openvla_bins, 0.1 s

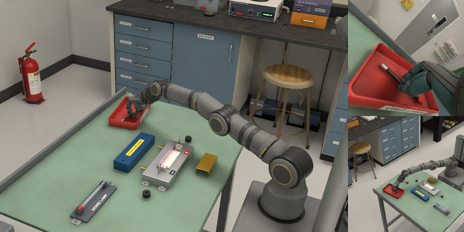R -173 -7 1639, -19 78 59, -76 -50 41, 5, tips 13 31 104, 18 48 106, 4 49 105. Base. Camera 842, 5 -86 -50

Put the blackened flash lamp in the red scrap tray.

128 128 128 128 128 128 0 127 123 130 128 132 130 128 130 129 128 128 128
